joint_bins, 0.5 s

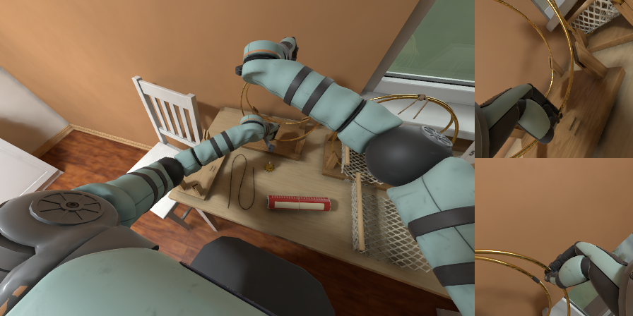R joints 94 2 -58 60 34 -106 110, 648 111 1097, 60 -15 -79, 78 -12 61, 0, tips 11 34 104, 17 41 105, 3 43 105. L joints 42 26 -34 86 37 -65 46, 607 111 808, 18 -5 -98, -94 29 -19, 0, tips 17 -37 68, 15 -39 104, 5 -37 63. Torso joints 240. Base. Head 24 49. Camera 132 33 1353, 50 27 -83, 40 -91 -5

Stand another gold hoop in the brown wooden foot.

123 127 126 129 124 128 131 2 128 128 128 128 128 128 128 128 128 127 127 127 125 125 133 126 0 128 128 128 128 128 128 128 128 128 128 128 128 128 128 128
